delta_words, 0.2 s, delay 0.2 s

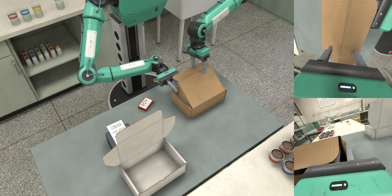R 116 938 905, 52 10 -85, -86 6 -51, 20. L 226 882 993, 12 97 -19, -54 23 81, 70. Base. Camera 1048, -3 74 67, 100 5 0

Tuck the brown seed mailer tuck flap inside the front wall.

R left 34 up 13 away 30 tipaway 4 ccw 2 tipleft 3 L left 2 up 16 away 4 tipaway 7 tipleft 5 B500500500
